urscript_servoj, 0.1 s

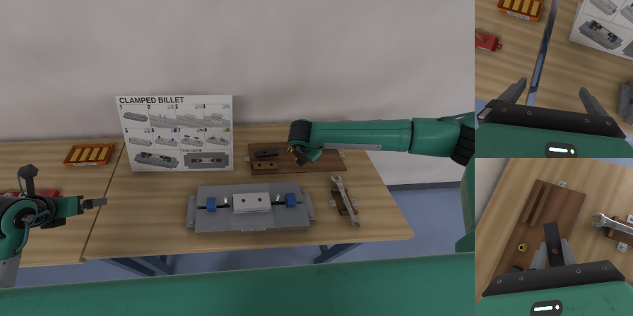R joints 78 45 -106 103 -131 86 128, 595 -315 933, 27 -44 -86, -86 -51 -1, 30. L joints -19 34 24 137 -142 91 13, 410 430 1003, 51 3 -86, 6 -100 0, 110. Torso joints 759. Base. Head -4 52. Camera 129 -4 1543, 61 -4 -79, -7 -100 0
servoj([1.3686, 0.7839, -1.8535, 1.8012, -2.2795, 1.4982, 2.2278]) # right
rq_move(186) # right
servoj([-0.3297, 0.5879, 0.4106, 2.3978, -2.4871, 1.5931, 0.2343]) # left
rq_move(0) # left
set_torso([0.759])
set_base([0.000, 0.000, 0.0000])
set_head([-0.0686, 0.9071])

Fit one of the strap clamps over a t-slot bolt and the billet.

servoj([1.4056, 0.7965, -1.8935, 1.9401, -2.3572, 1.4347, 2.0740]) # right
rq_move(254) # right
servoj([-0.3312, 0.5871, 0.4106, 2.3968, -2.4878, 1.5909, 0.2331]) # left
set_base([0.000, 0.000, 0.0003])
set_head([-0.0664, 0.9066])
